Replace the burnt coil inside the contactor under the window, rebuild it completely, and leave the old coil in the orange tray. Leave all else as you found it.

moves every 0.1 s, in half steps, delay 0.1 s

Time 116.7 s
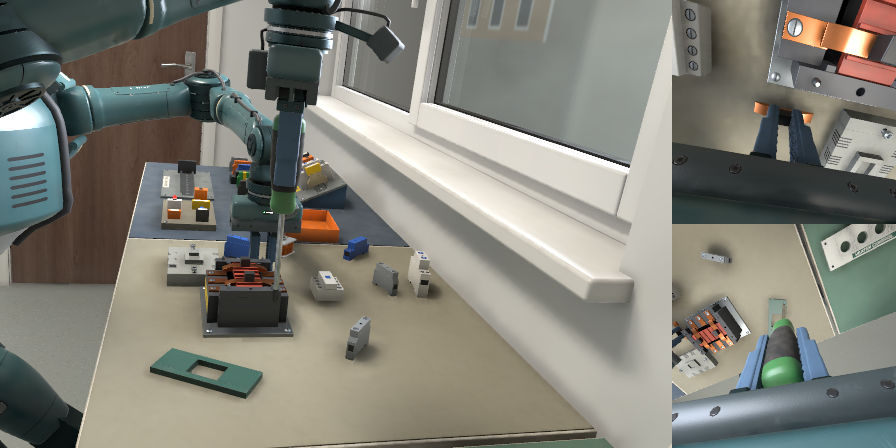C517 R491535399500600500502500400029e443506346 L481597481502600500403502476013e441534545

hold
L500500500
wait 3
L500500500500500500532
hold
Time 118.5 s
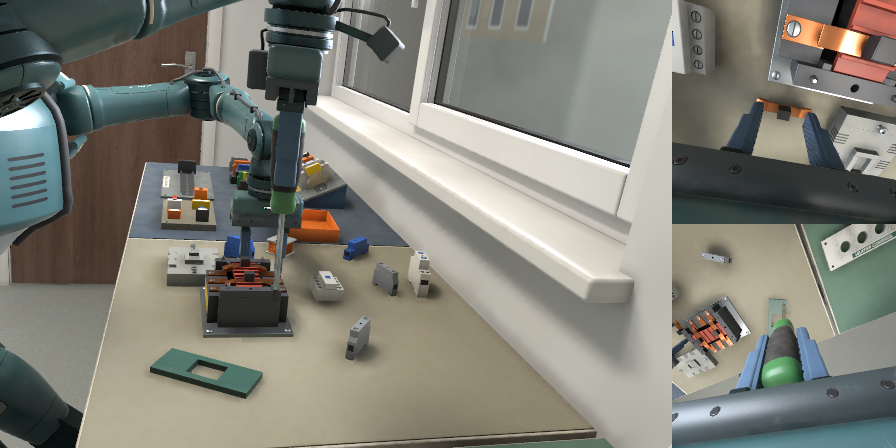C517 R491535399500600500502500400029e443506346 L481592481502600500403502476045e441532545

L499412487e496454486
L496426464
L494454435
L492482413
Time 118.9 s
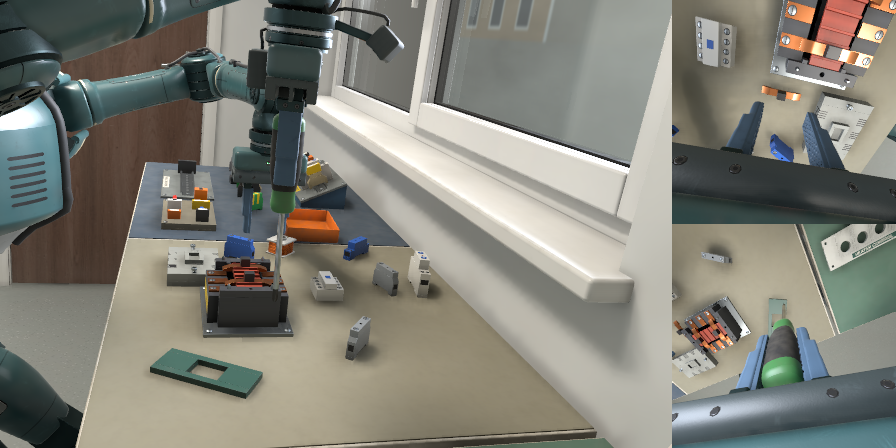C517 R491535400500600500502500400029e443506346 L480574477502600500403502476045e440523542

L493502403
L493512403e527496419
L493534429e519506443
L496562467e514526477
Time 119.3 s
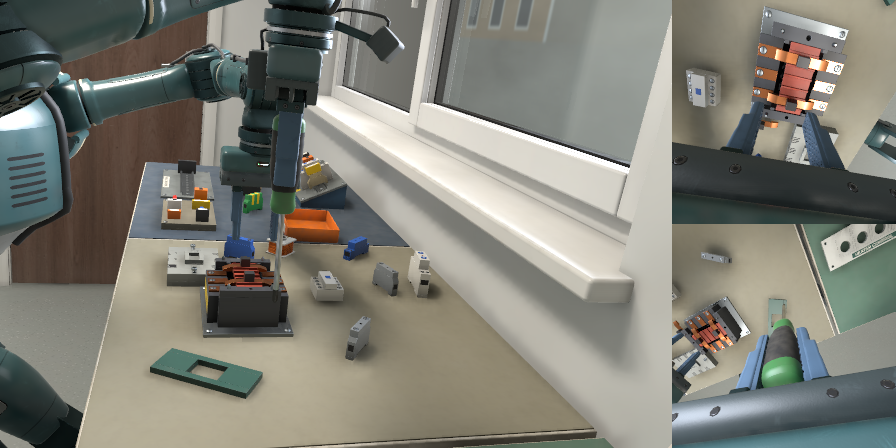C517 R491535399500600500502500400029e443506346 L479573457501600500403501476045e447521526

L498568494e511532498
L501548502e505520504
L501524502e502512503
L498510501
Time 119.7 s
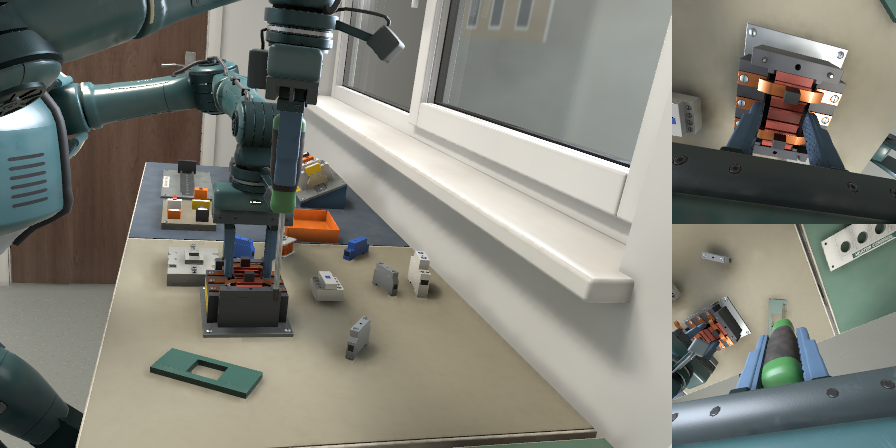C517 R491535400500600500502500400029e443506346 L478585453502600500403502476045e449526523

hold
hold
L500498500500500500485
hold
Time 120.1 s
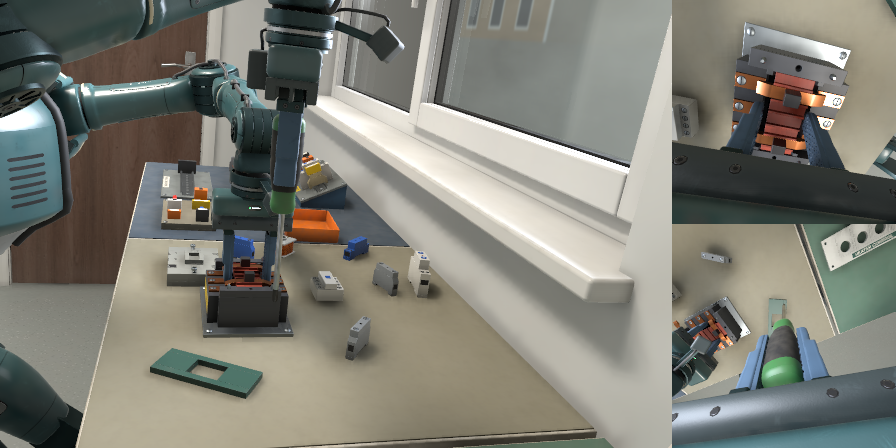C517 R491535399500600500502500400029e443506346 L478587453502600500403501476045e449527523

hold
hold
hold
L500492500500500500492
L500478500
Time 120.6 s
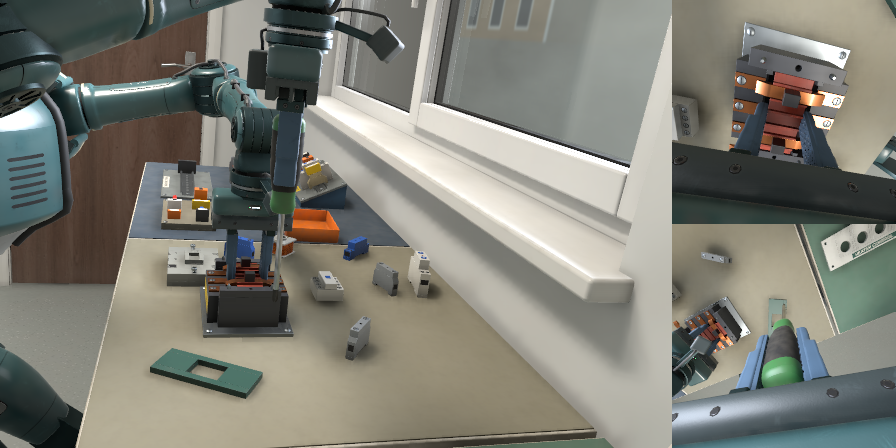C517 R491535399500600500502500400029e443506346 L478586453501600500403501476036e449527523

L499456498
L496434498
L472440489
L436468474e491470494
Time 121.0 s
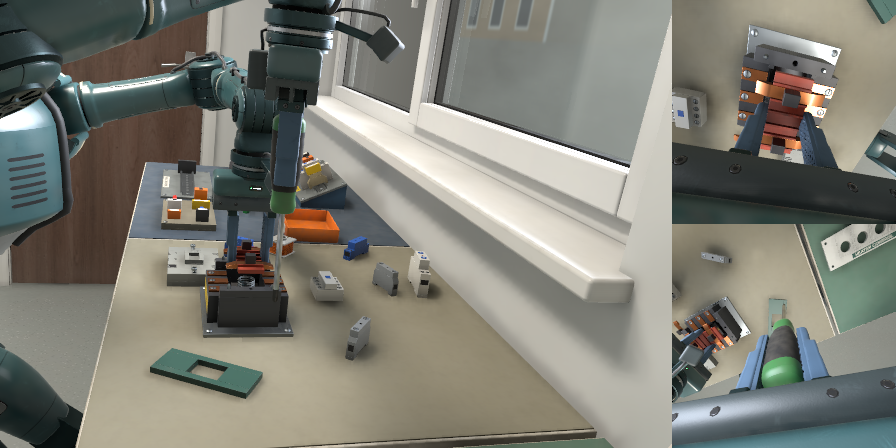C517 R491535399500600500502500400029e443506346 L478577453502600500403501476035e448523523

L416490465e494474487
L411498464e497480483
L415510466
L427526471500500500500
